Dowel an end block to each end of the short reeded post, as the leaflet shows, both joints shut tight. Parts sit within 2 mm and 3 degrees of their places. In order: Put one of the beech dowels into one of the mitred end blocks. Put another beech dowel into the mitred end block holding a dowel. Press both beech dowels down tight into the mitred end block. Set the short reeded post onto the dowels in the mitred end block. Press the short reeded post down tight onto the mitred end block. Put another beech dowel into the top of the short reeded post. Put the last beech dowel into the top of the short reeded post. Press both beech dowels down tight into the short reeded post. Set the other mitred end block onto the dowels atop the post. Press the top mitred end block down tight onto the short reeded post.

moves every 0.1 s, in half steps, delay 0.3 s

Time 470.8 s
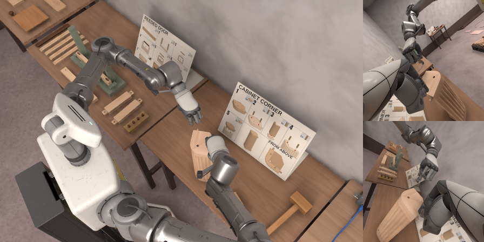C559 R500805395496597524483476596000t523548587i520547631m506547581r489543571e525733280 L480804431514597480444524580000t522453587i519451634m507453580r489456571e388773507

R578520544501530527500i500499500 L517504523482470513500
R559516528501530524500 L510502518482470510500
R542514511503530523500 L504498516482470510500
R528512497504532524500 L504498513482470510500
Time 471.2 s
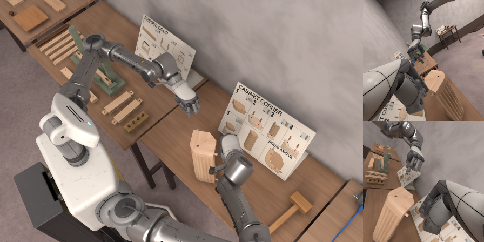C559 R513804398485595526502474596000t523548587i519550633m506547581r489543571e524729278 L479801437511595472431527567000t522453587i519450634m507453580r489456571e380770509

R523516491504532524500 L509500514483470511500e489504500
R520518489503532525500i500501501 L511502517483470511500
R516518487503530525500 L511502520483470511500
R508516483503530525500i500502501 L511500520482470510500
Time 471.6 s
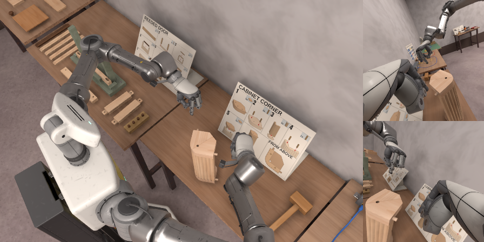C559 R521807400475591532527475593000t523548587i519548633m506547581r489543571e525737278 L481801440511592462416529547000t522453587i519449634m507453580r489456571e376771509

R503516477504530524500i499502501 L507500518482470510500
R496516470504530524500 L506500517480470511500
R486516460503530525500 L507500516482470513500
R470516448503530525500i500501500 L510500516483470511500
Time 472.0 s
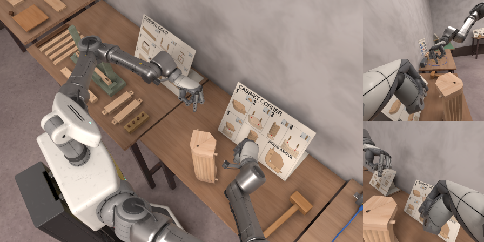C559 R524810398466585540551481584000t523548587i519551634m506547581r489543571e523748272 L484801444512587453406526524000t522453587i519449634m507453580r489456571e374772509

R456518436503530525500 L510500516483470511500
R449518429503530525500 L509500517482470510500
R448516431503528525500 L506500517482470510500
R463510455501518516500i500502501 L507500518483470511500
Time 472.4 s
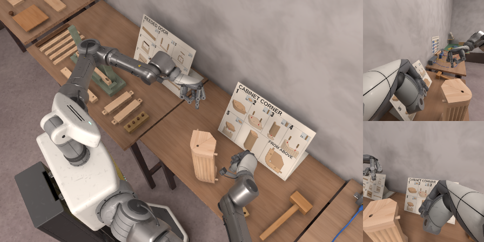C559 R520813389461578550570490570000t522548587i519550634m506547581r489543571e517757262 L487801448516582444402519500000t522453587i519449634m507453580r489456571e371776508

R483504483 L509500517483470511500
L510502518483470511500
L510502518482472510500
R497500500 L504500510489482506500
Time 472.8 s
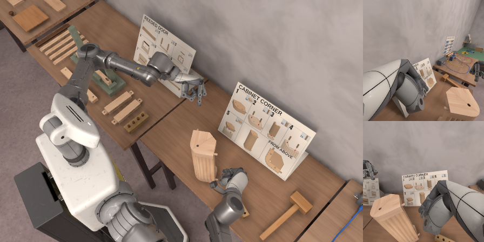C559 R512815378460571558582499557000t522548587i519550634m506547581r489543571e506762249 L489800451522575438403509477000t522453587i519449634m507453580r489456571e370781506

hold
hold
hold
hold
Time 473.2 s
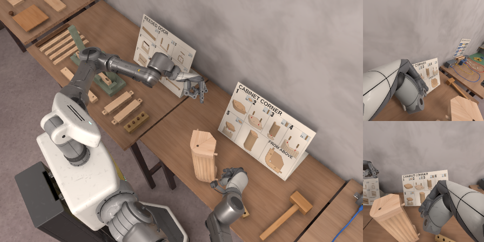C559 R512816379460571557582500558000t522548587i519551634m506547581r489543571e506762249 L491801454528570435408500461000t522453587i519449634m507453580r489456571e370785505

hold
R499500499
L499500499
hold
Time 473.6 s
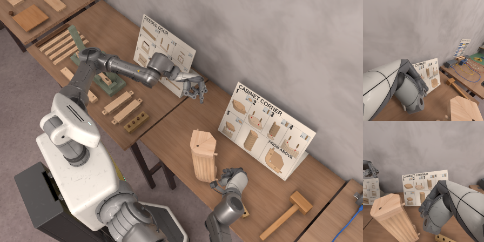C559 R512816378460571557582500558000t522548587i519551634m506547581r489543571e506762248 L491801454528571435408500461000t522453587i519449634m507453580r489456571e370785505

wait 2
Lt500499502i499496501m500500501
Lt498501519i499481504m499499512r500502505
Lt493519541i501461505m499490534r499500526
Lt489543544i505447501m499460550r498471554
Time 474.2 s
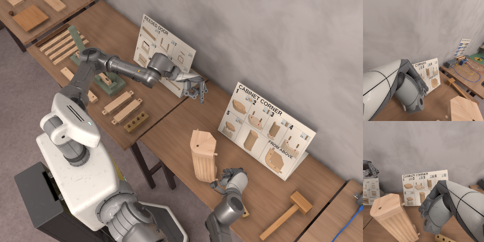C559 R512816378460571557582500558000t522548587i519551634m506547581r489543571e506762248 L491801454528571435408500461000t522453587i519449634m507453580r489456571e370785505

Lt489554527i503457498m501444542r498441554
Lt493539508i502477496m501453520r500440533
Lt497520498i503489497m501473502r501461507
Lt499507498m500485499r501481498
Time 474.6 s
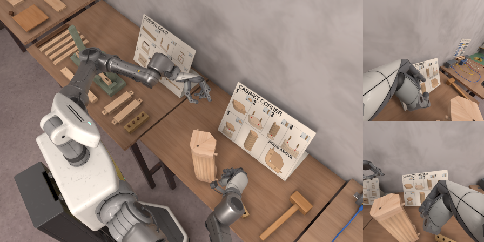C559 R512816378460571557582500558000t522548587i519551634m506547581r489543571e506762248 L491801454528571435408500461045t514479632i521405639m506432625r488446614e370785505

Lr501489498
hold
hold
Rt499500508i499509502m500500504r500500501 Lr500499500
